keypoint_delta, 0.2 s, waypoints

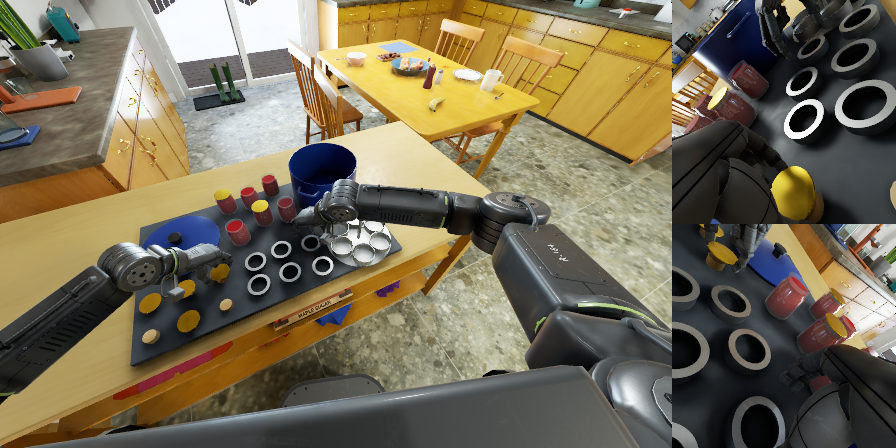R -74 526 368, 0 100 1, -91 0 42, 67, tips 13 0 105, 20 80 106, 6 80 105, -8 34 55, -18 33 50. L -297 540 270, 1 100 1, -54 2 -84, 31, tips 13 -9 105, 13 -68 105, 5 -37 62, -8 -34 55, -17 -33 50. Base. Camera 583, 0 78 62, 100 0 0

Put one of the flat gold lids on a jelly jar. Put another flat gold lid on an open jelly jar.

R501507499496499502504500498t500501500i500499500m499500500r500500500l500500499 L536471524506500502495500498t500499500i500501500m500500499r500500499l500500499 B500500500
